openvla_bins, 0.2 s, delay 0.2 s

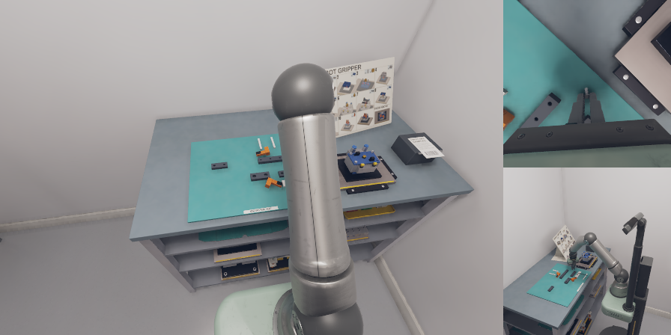R 210 -21 864, 6 59 81, 83 41 -37, 9. Base. Head -9 49. Camera 661, 0 -66 -75

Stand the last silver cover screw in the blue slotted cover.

128 124 123 128 128 128 1 128 128 128 128 128
